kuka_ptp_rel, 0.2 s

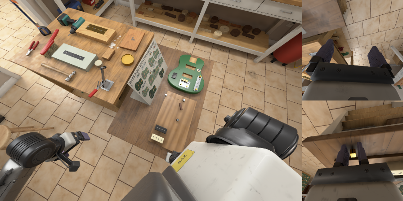R joints -23 25 -70 122 -13 -91 133, 10 -56 15, 0 0 -100, 88 48 0, 26. L joints 62 56 -67 128 78 -99 68, 400 240 315, 0 0 -100, 0 100 0, 94. Torso joints 415. Base. Camera 201 -36 807, 26 -23 -94, -66 -75 0

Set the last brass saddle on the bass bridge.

R: GRIP(0.0)
